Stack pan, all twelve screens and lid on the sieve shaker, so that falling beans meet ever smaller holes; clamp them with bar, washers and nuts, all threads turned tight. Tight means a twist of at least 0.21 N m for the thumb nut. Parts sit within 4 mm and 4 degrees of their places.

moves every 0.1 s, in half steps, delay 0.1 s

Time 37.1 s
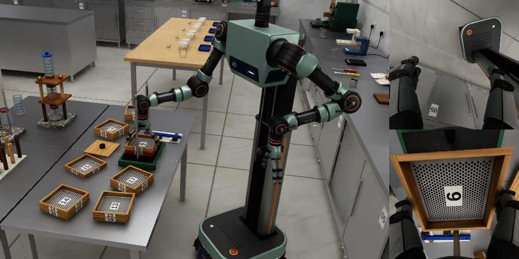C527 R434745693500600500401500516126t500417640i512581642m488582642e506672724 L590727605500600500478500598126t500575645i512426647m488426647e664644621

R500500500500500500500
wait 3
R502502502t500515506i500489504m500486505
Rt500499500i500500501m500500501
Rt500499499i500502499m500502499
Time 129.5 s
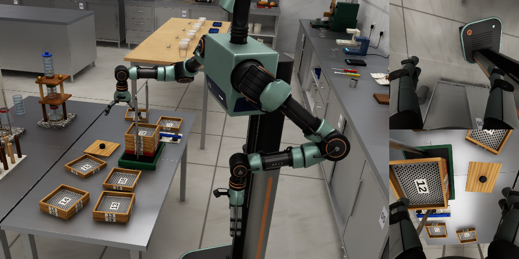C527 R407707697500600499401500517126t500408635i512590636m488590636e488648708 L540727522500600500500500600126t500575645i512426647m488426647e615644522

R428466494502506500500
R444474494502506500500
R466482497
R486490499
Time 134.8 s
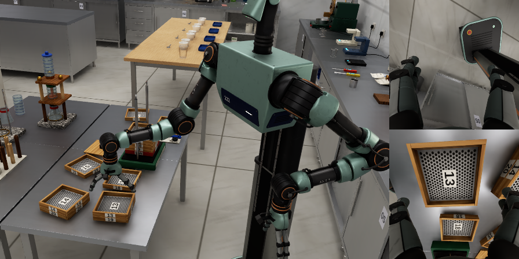C527 R416744580501600500400501506126t500408635i512590636m488590636e487671612 L572727494500600500478500598126t500575645i512426647m488426647e646644510

R511514480
hold
hold
hold
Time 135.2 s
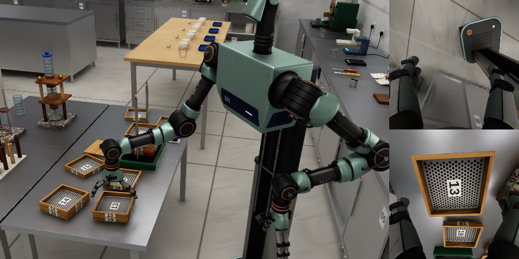C527 R418747576500600500400500506126t500408635i512590636m488590636e488672608 L572727494500600500478500598126t500575645i512426647m488426647e646644510

hold
R502512502
R502526502500502502500
R500534500
R500534500
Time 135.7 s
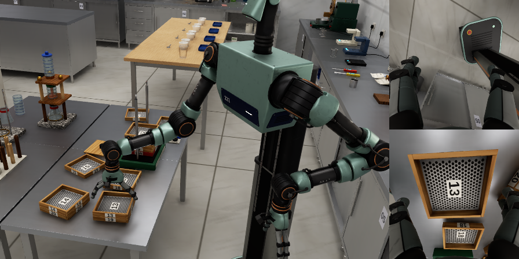C527 R418750576500600500400500507126t500408635i512590636m488590636e488671608 L572727494500600500478500598126t500575645i512426647m488426647e646644510

R502532500
R502528500
R502514500
hold
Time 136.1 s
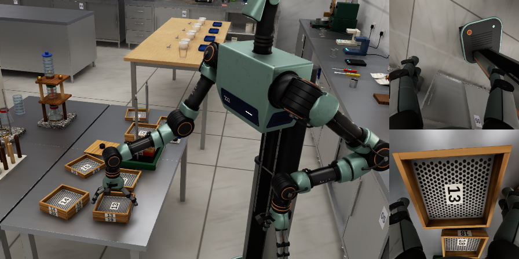C527 R418757576500600500400500507126t500408635i512590636m488590636e486670606 L572727494500600500478500598126t500575645i512426647m488426647e646644510

hold
hold
Rt500508505i500496503m500496503
hold
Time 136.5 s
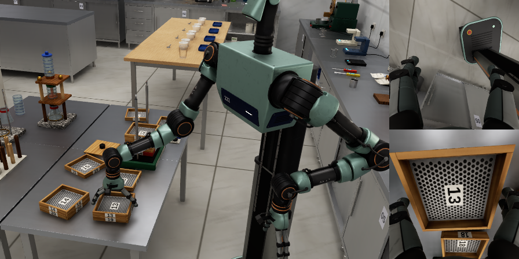C527 R418758576500600500400500507126t500408635i512590636m488590636e486670606 L572727494500600500478500598126t500575645i512426647m488426647e646644510

Rt500507505i500496503m500496503
Rt500505503i500496503m500496503
Rt500499499i500496503m500496503
Rt500501501i500501500m500501500
Rt500512505i500493503m500493503
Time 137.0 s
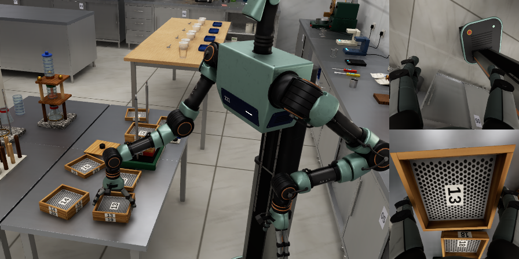C527 R418757576500600500400500507126t500415639i512586640m488586639e486670606 L572727494500600500478500598126t500575645i512426647m488426647e646644510

Rt500525510i500485506m500485506
Rt500534510i500476508m500476508
Ri500477508m500477508
R500488502
R500468502
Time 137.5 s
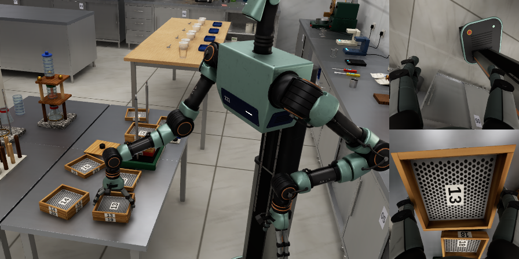C527 R418757576500600500400500507126t500420642i512584640m488584640e486670606 L572727494500600500478500598126t500575645i512426647m488426647e646644510

R494444511i500477509m500477509
R482422527500498500500
R470414545
R461418555500496500500
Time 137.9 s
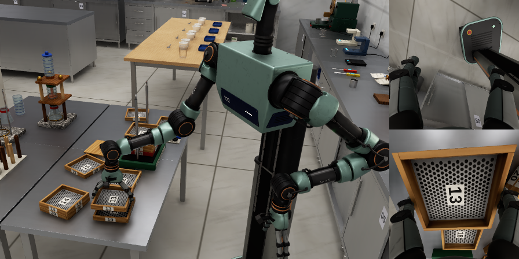C527 R416747579500600500400500507126t500421642i512585639m488585639e487671610 L572727494500600500478500598126t500575645i512426647m488426647e646644510

R456422562500496500500
R456424562500496500500
R458426560500496500500
R458424562500496500500
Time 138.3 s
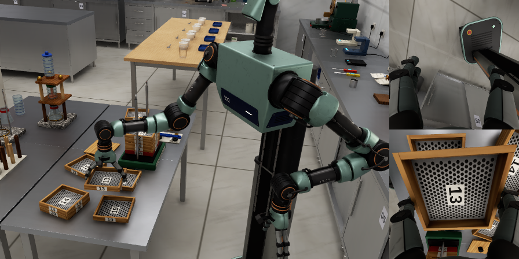C527 R407731591500600500400500504126t500421642i512585639m488585639e481668619 L572727494500600500478500598126t500575645i512426647m488426647e646644510

R458424560500496500500t500528508i500475509m500475509
R458424562500496500500
R459428558
R460428559500498500500
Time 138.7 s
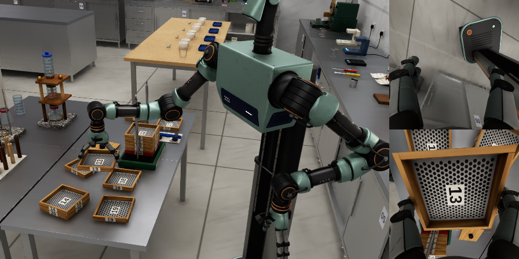C527 R398716604500600500400500501126t500421642i512585639m488585639e473661628 L572727494500600500478500598126t500575645i512426647m488426647e646644510

R467438550500496500500
R475452538
R487470522
R496484509
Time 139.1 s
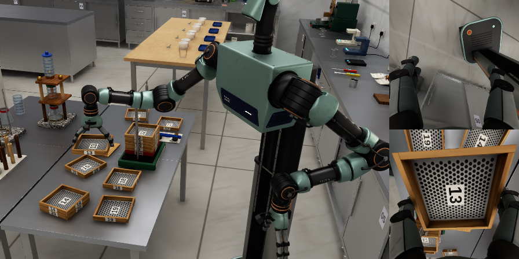C527 R390703614500600500400500499126t500421642i512585639m488585639e467654634 L572727494500600500478500598126t500575645i512426647m488426647e646644510

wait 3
Rt500527508i500475509m500474509
hold
hold
B499496497
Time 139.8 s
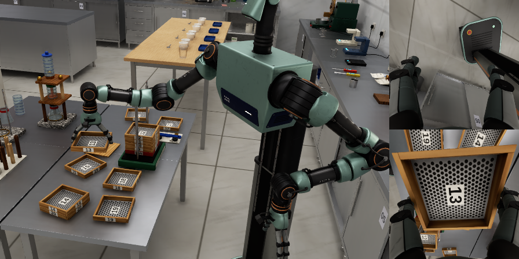C527 R389702615500600500400500499126t500420642i512584640m488584640e466653634 L572727494500600500478500598126t500575645i512426647m488426647e646644510

B496486488
B491471476
B486458465
B482448457
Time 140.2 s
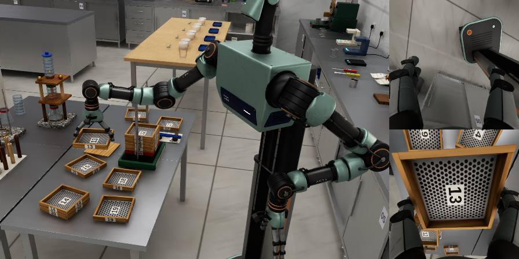C527 R390701625500600501400500502126t500420642i512584640m488584640e467653643 L569728497500600501482499598126t500575645i512426647m488426647e643643512

B481445455
B482446456
R504494493 B485454462
B489467471
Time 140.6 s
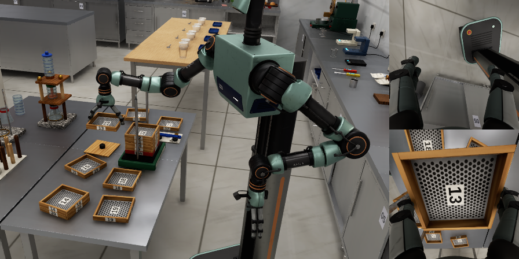C527 R395702674500600499401500515126t500420642i512584640m488584640e474653679 L556727524500600499494501600126t500575645i512426647m488426647e632643527

B494483484
hold
hold
hold
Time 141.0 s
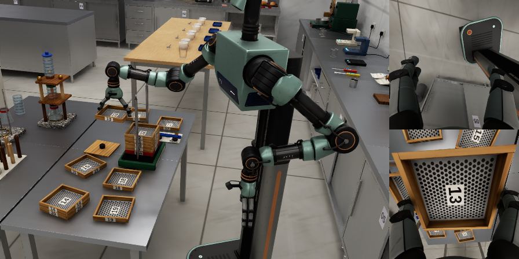C527 R399702692500600499402500521126t500420642i512584640m488584640e478653693 L552727534500600499500501600126t500575645i512426647m488426647e627643532

hold
hold
hold
Rt500526508i500474509
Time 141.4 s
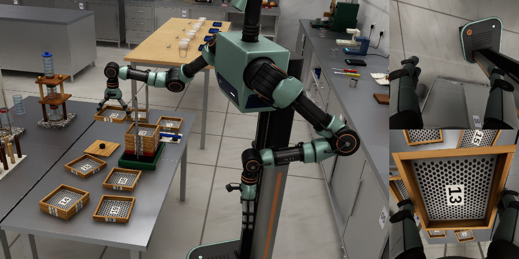C527 R399702690500600500402500521126t500420642i512584640m488584640e478653692 L552727532500600500500500600126t500575645i512426647m488426647e627644532

hold
hold
hold
R522504511500498500500
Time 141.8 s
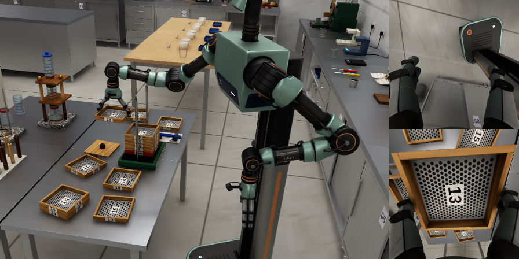C527 R399702691500600500402500521126t500420642i512584640m488584640e478653693 L552727533500600500500500600126t500575645i512426647m488426647e627644533

R544514522500494500500
R566524527500494500500
R577528521500494500500
R584530508
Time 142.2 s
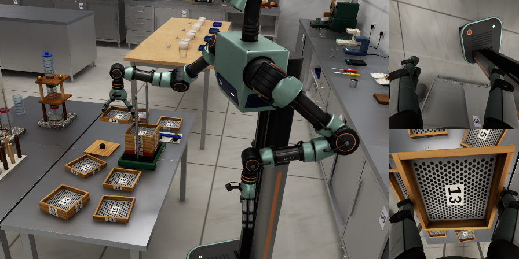C527 R407705694500600500402500518126t500420642i512584640m488584640e486655700 L552727533500600500500500600126t500575645i512426647m488426647e627643532

R586530498
R586530492
R580528489
R568524490
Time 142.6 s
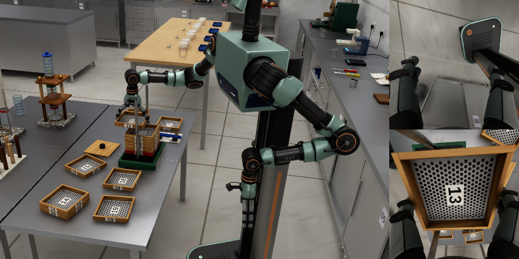C527 R424712695500600500401500516126t500420642i512584640m488584640e502655712 L552727533500600500500500600126t500575645i512426647m488426647e627644532

R553518493
R528508494
hold
R500498498
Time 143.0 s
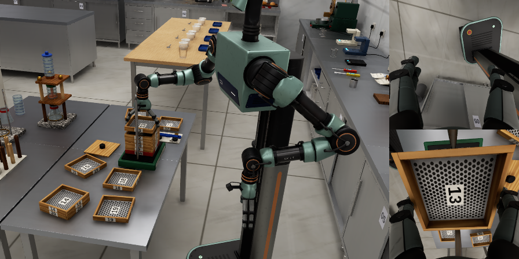C527 R435716693500600500401500516126t500420642i512584640m488584640e511653718 L552727533500600500500500600126t500575645i512426647m488426647e627644532

hold
hold
hold
R500504500
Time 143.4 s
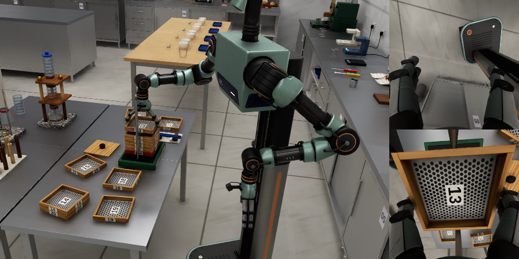C527 R435717693500600500401500516126t500420642i512584640m488584640e511653718 L552727533500600500500500600126t500575645i512426647m488426647e627644532

R498512502
R498514502
R500512500
R502510498
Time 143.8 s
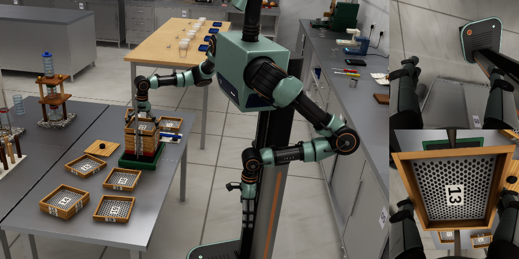C527 R435719694500600500401500516126t500420642i512584640m488584640e511654717 L552727533500600500500500600126t500575645i512426647m488426647e627644532

R502508500
R500508500
R500506498
R500502498
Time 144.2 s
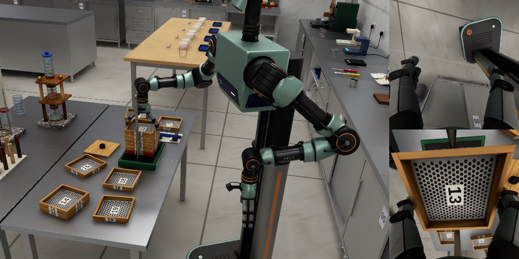C527 R435722694500600500401500516126t500420642i512584640m488584640e511656715 L552727533500600500500500600126t500575645i512426647m488426647e627644532

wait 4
R502502498t500513505i500488506m500487506
Rt500499500i500500501m500500501
R502500500t500499499i500501499m500502499
Rt500498498i500502498m500502498
Rt500497498i500503497m500503497
Rt500497498i500504498m500503498
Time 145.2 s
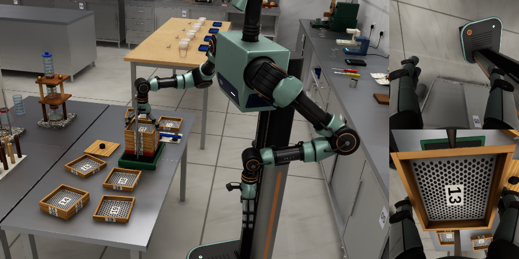C527 R435722694500600500401500516126t500417640i512586639m488586638e511656715 L552727533500600500500500600126t500575645i512426647m488426647e627644533

Rt500497498i500503498m500503498
Rt500495497i500501500m500501500
Rt500495497
Ri500501500m500501500
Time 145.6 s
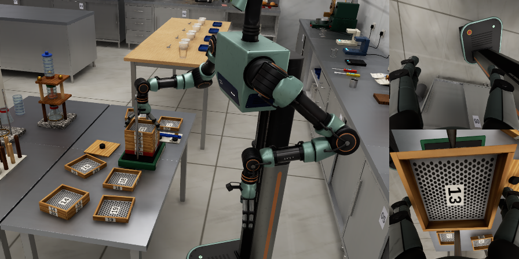C527 R435722694500600500401500516126t500413637i512589636m488589636e511656715 L552727533500600500500500600126t500575645i512426647m488426647e627644532

hold
Rt500499499
R500486498t500499499
R502464498
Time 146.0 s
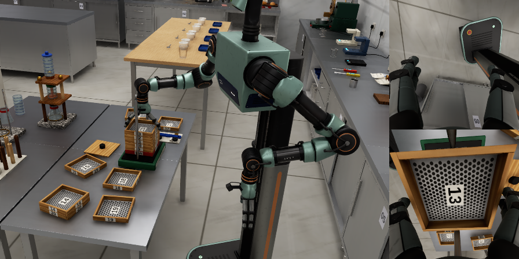C527 R435722694500600500401500516126t500409635i512590636m488590636e511656715 L552727533500600500500500600126t500575645i512426647m488426647e627644532

R494452501
R479454504
R456466507
R430478509
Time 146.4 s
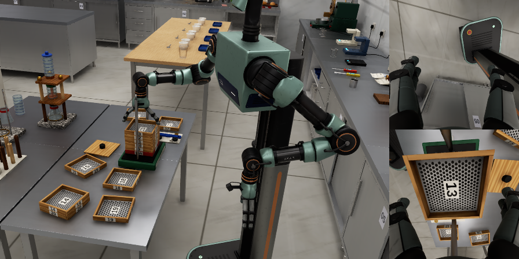C527 R432713694500600500401500516126t500409634i512590636m488590636e509653718 L552727533500600500500500600126t500575645i512426647m488426647e627644532

R416490510
R410492511
R410492507
R413490495502504502500
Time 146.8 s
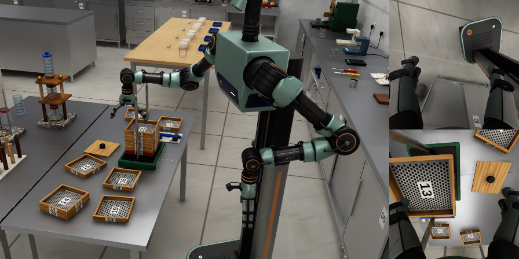C527 R414711697501600499401501516126t500409634i512590636m488590636e495656706 L552727533500600500500500600126t500575645i512426647m488426647e627644532

R421490470502510502500
R434488438502516500500
R449488413502522500500
R459488397502528502500
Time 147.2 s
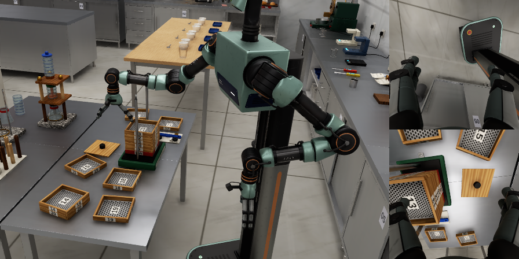C527 R398709688501600500403501524126t500409634i512590636m488590636e478654691 L552727533500600500500500600126t500575645i512426647m488426647e627644533

R466490394502532502500
R470490401500532502500
R475490417500528500500
R481492436500522500500
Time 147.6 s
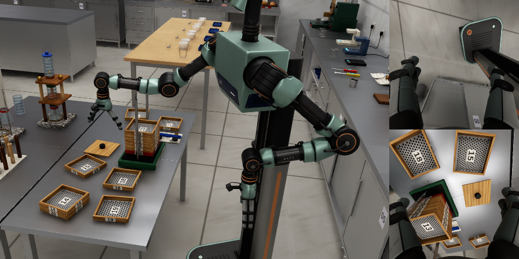C527 R390708667500600500411500545126t500409634i512590636m488590636e470653674 L552727533500600500500500600126t500575645i512426647m488426647e627644533

R488494461500514502500
R497496485
R502496498500500500500
hold
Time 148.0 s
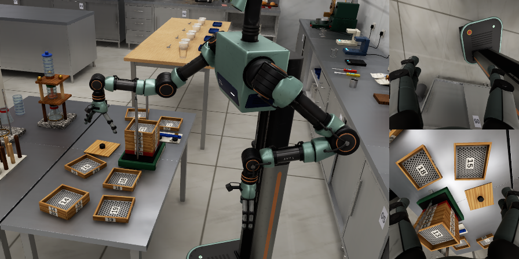C527 R388707659500600500415500553126t500409634i512590636m488590636e467650667 L552727533500600500500500600126t500575645i512426647m488426647e627643532

hold
hold
B501500501
B506497508
B517492522
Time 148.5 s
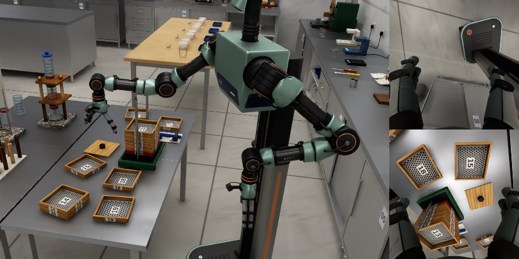C527 R388707659500600500415500553126t500409634i512590636m488590636e467650667 L552727533500600500500500600126t500575645i512426647m488426647e627643533

B531487539
R492506500 B543483553
B551480564
B554479569
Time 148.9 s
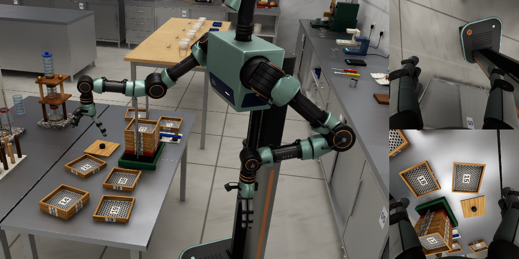C527 R373706643499600500410499544126t500409634i512590636m488590636e449650658 L549727534499600500489500599126t500575645i512426647m488426647e622644541

B556479571
B555479570
B549481563
B540485552
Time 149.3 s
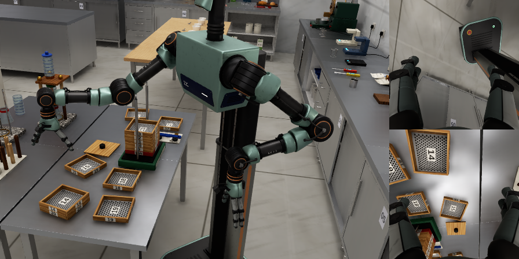C527 R343707604500600500403500524126t500409634i512590636m488590636e417650635 L538727533500600500469500595126t500575645i512426647m488426647e610644556

B530489539
B518493524
hold
hold
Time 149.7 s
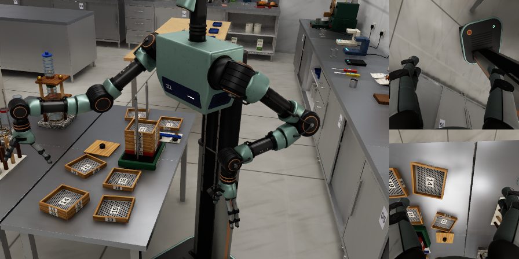C527 R330708578501600501401501512126t500409634i512590636m488590636e401651619 L532727532501600500458500591126t500575645i512426647m488426647e602643563

hold
hold
hold
hold
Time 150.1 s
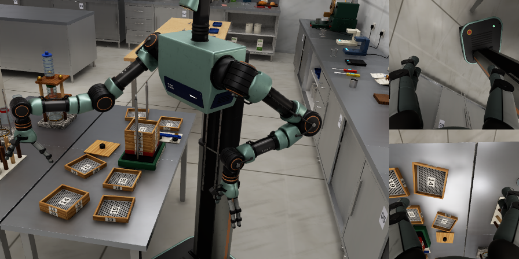C527 R332706579500600500401500512126t500409634i512590636m488590636e401650619 L534727532500600500458500591126t500575645i512426647m488426647e602643563

hold
hold
hold
hold
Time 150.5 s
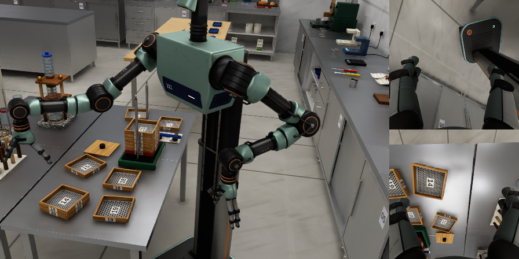C527 R331707578500600500401500512126t500409634i512590636m488590636e400650618 L533727532500600500458500591126t500575645i512426647m488426647e602643563

R514514501500504500500
R526534502500506500500
R542554505500510500500
R552564507500514502500
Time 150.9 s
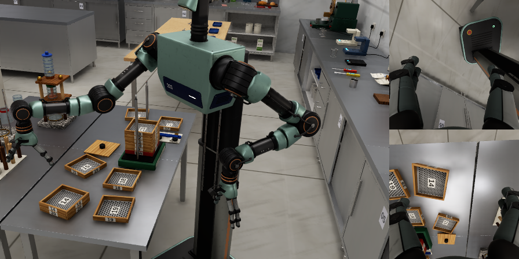C527 R334711579500600500401500515126t500409634i512590636m488590636e402653619 L533727532500600500458500591126t500575645i512426647m488426647e602643563

R562574507500516500500
R564578506500516500500
R564580506500516500500
R560578507500514500500
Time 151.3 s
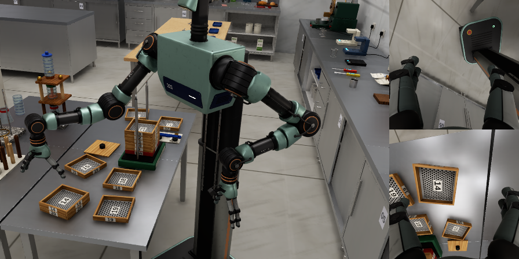C527 R346726580500600500403500525126t500409634i512590636m488590636e412663623 L533727532500600500458500591126t500575645i512426647m488426647e602643563

R558574507498514500500
R556568506498514500500
R544552506500510500500
R530536503500506500500
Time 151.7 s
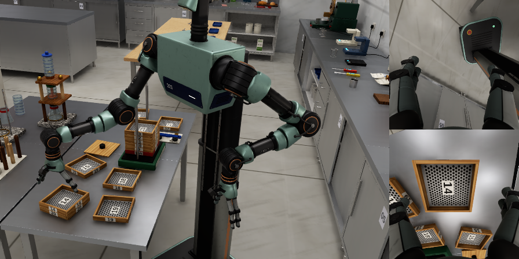C527 R358742581500600500407500536126t500409634i512590636m488590636e422669626 L533727532500600500458500591126t500575645i512426647m488426647e602644563

R516518501500504500500
R506506501
hold
hold
